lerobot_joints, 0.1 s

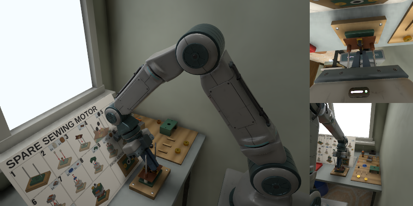R joints -9 31 -8 110 6 77 -1, 401 28 81, -61 2 -79, -3 -100 0, 7. Torso joints 446. Base. Camera 173 511 626, 37 -79 -48, -90 -43 1
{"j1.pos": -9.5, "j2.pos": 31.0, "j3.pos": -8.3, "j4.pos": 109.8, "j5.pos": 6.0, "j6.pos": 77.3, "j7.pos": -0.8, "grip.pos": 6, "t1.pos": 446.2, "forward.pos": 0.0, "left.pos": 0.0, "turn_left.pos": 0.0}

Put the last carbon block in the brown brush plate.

{"j1.pos": -9.4, "j2.pos": 31.6, "j3.pos": -8.2, "j4.pos": 110.0, "j5.pos": 6.1, "j6.pos": 76.5, "j7.pos": -0.9, "grip.pos": 0, "t1.pos": 446.2, "forward.pos": 0.0, "left.pos": 0.0, "turn_left.pos": 0.0}
